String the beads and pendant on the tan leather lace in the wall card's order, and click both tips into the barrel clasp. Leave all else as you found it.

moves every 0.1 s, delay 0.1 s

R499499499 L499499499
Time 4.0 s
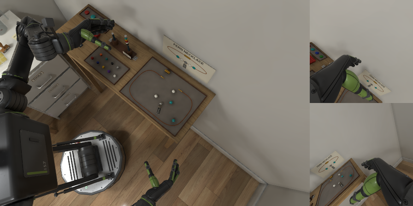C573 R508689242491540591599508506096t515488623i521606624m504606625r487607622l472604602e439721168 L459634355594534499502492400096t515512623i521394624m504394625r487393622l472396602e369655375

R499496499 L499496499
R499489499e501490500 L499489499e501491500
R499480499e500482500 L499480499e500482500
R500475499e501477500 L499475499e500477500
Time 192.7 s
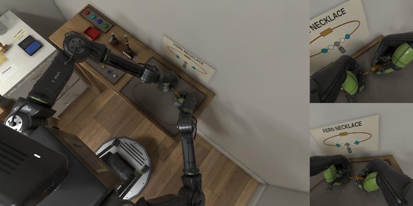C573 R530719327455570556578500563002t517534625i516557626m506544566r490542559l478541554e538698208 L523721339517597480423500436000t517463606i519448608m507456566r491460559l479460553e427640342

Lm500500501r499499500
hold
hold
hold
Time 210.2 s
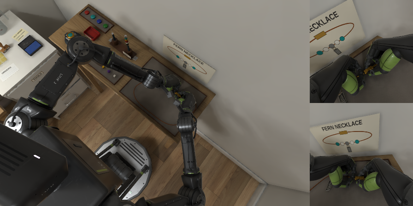C573 R530719326455571555578500563000t516536624i519557627m507545562r490543556l478542551e538697209 L525720334515597481424499435000t517461606i520450607m507455564r490458557l478459552e432639339

Li498490501m500502505
Lt500504500i499493501m500501504r500501504l500500504
Rt504522491 Lm500500502l500500502
Li500499500
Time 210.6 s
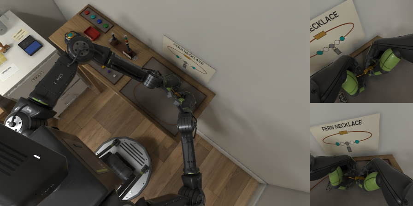C573 R530719326455571555578500563000t516536624i519557627m507545562r490543556l478542551e538697209 L525720334515597481424499435004t517467607i518438608m507457572r490460565l479461559e432639339

L499498500m500499501
R500498499 L498492500500503499500i500501500
R501497498 L496485501499507499500
R502496496t504519493i501479491 L494486502499511499500
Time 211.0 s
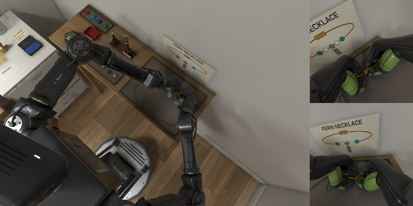C573 R531719326455571555578500563000t516536624i519557627m507545562r490543556l478542551e538697208 L525719334515597481423499436006t517468606i518437608m507456574r490460566l479461560e431638339

R502497494t504512496i500485494 L494491502499512498500
R501499496t504510497i500488496 L496496501499508498500
R500501499t502511497 L498498501500503499500
Rt500511496 L498499499500501500500
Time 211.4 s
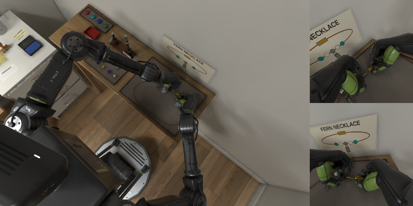C573 R532718325455571555578500563001t519535625i517557626m507545562r490543556l478542551e539697207 L524716335514596478415500448006t517468606i518438608m507456574r490460566l479461560e427636341

hold
hold
L499499500
hold
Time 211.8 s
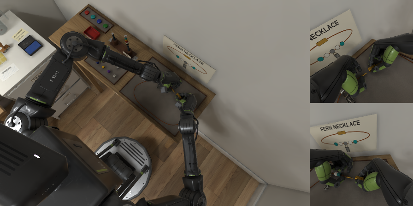C573 R532719325455571555578500563001t518535624i516557626m507545562r490543556l478542551e539697207 L524716335514596477414500449006t517468606i518438608m507456574r490460566l479461560e427636341

L499500500500499500500
Rt499511497 L500505502500495500500
L501509506500492500500
L501511505500492500500
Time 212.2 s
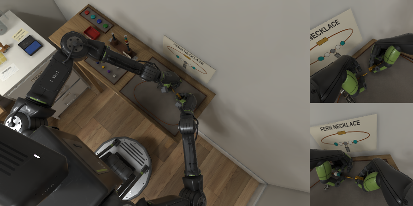C573 R532719325455571555578500563002t518535624i516557626m507545562r490543556l478542551e539697207 L524717336514597478417500445006t517468606i518438608m507456574r490460566l479461560e428638341

L501511503501495500500e506505497
L500509501501497500500e507505497
L499505501
L498503499500500500500
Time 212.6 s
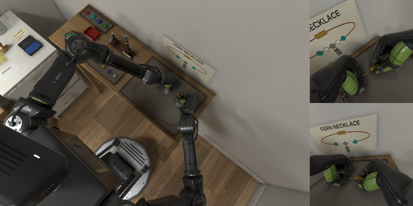C573 R532719325455571555578500563002t518535625i516557626m507545562r490543556l478542551e539697207 L525721337516597480421500439006t517468606i518438608m507456574r490460566l479461560e430640340

Rt499512496 Li500499500
hold
hold
Lt500496501i500504501
hold
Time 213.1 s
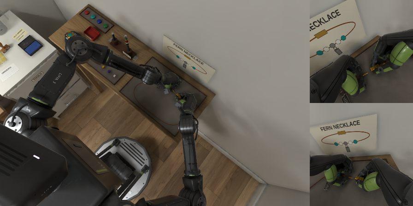C573 R532719325455571555578500563002t517535625i516557626m507545562r490543556l478542551e539697207 L525721337516597480421500439005t518468606i518438607m507456574r490460566l479461560e430640340

Li500505500
Lt500498500i501505500
Li501505500
Lt499503500i500505500
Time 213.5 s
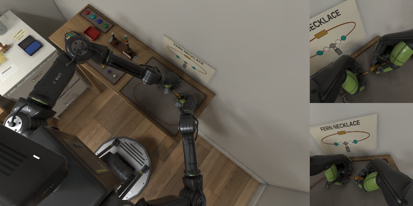C573 R532719325455571555578500563002t517535625i516557626m507545562r490543556l478542551e539697207 L525721337516597480421500439000t518464606i519443608m507456574r490460566l479461560e430640340

Lt499502500i499500500
Lt500499499i500501499m500500499l500500499
Rt499514496i502486495 Lt500496499i500503499m500500497r500500497l500500497
Rt498512496i501489496 Lt500495498i501504498
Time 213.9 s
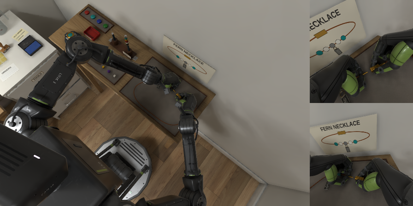C573 R532719325455571555578500563002t517535625i516557626m507545562r490543556l478542551e539697207 L525722337516597480421500439000t518464605i519447607m507456574r490460566l479461560e430640340

Lm500500497r500500497l501500497
Ri502489496 Lt500495498i501504498m500500497r500500497
Rt500514495i503487495 L498500499m500500497r500500497l501499498
Rt500516494i503484494 L498496498500498500500m500500497r500500497l500500498
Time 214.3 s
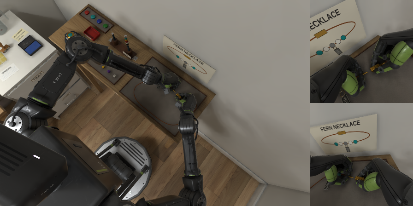C573 R532719325455571555578500563002t516535625i516557626m507545562r490543556l478542551e539697207 L525722337516597480421500439000t518463605i520448606m507456570r490460562l479461556e430640340

Rt499512496i501489496 L499495498500497500500
Rt499514496i501487496 Lm500500497r500499497l500500498
Rt500516495i502484494 Lt500498499i500502499m500500497
Rt500518494i503482493 Lt500499500m500499498r499498499l500499499
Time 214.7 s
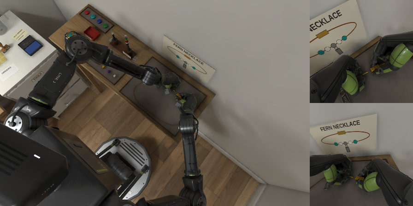C573 R532719325455571555578500563001t516535624i516557626m507545562r490543556l478542551e539697207 L525721337516597480422500437000t518463605i520447607m507456567r491460559l479460554e430640340

R499500499t501520493i504480492 Lm500499500
Rt501522492i504478491 Lm500500501r499499501l500499501
Rt501523491i501477490 Lt500498499m500501502l500500501
hold
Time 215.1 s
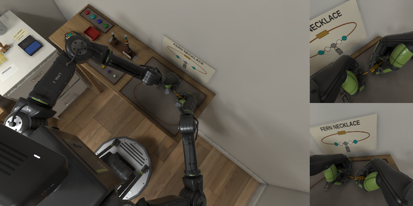C573 R532719325455571555578500563000t515536624i520557627m507545562r490543556l478542551e539697207 L525721337516597480422500437000t518463606i519447607m507456565r490458558l478459553e430640340

Rt502522491
hold
L498499498499498500500t501496498i501504498m500499500
L497498497498494499500m500499498r500499499l501499499
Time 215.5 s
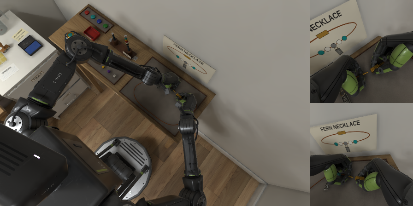C573 R532719325455571555578500563000t516536624i517557626m507545562r490543556l478542551e539697207 L525721337516597480423500437000t518463605i519447607m507456567r490458558l478459553e430640341

L497498496498491497500t500495498r500499498l500499498
L497499495497490497500t500495498i500504498m500500497
L497499495497491497500
L497499495497491497500
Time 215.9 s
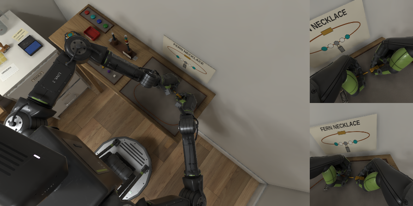C573 R532719325455571555578500563000t516536624i517557626m507545562r490543556l478542551e539697207 L524720335522595479430500429000t518463606i519448607m507455564r490457557l478458552e428641341

L497498496498493498500
L498499498499496499500
hold
hold
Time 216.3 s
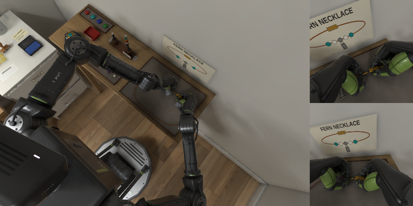C573 R532719325455571555578500563000t516536624i517557626m507545562r490543556l478542551e539697207 L524720334527594479438500422000t518462606i519448607m507456563r490457557l478458552e427643342

Li501505497m500499500r500499499
hold
Rt503522491
hold
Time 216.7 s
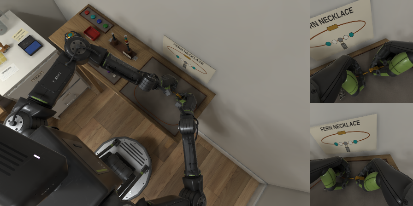C573 R532719325455571555578500563000t516536624i517557626m507545562r490543556l478542551e539697207 L524720334527594479438500422000t518463606i519448607m507455563r490457556l478458551e427644342

hold
hold
Rt501522491i503476489
hold
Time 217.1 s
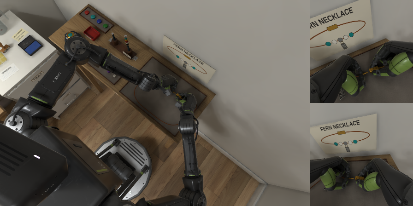C573 R532719325455571555578500563000t516536624i517557626m507545562r490543556l478542551e539697207 L524720334527594479438500422000t518463606i519448607m507455563r490457556l478458551e427644342

hold
hold
hold
hold
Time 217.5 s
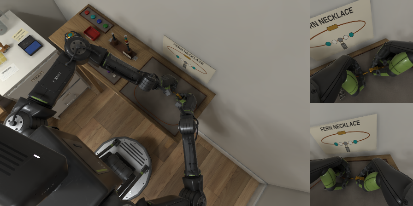C573 R532719325455571555578500563000t516536624i516557626m507545562r490543556l478542551e539697207 L524720334527594479438500422000t518463606i519448607m507455563r490457556l478458551e427644342

hold
hold
L500500501500504501500
L502500501501507501500
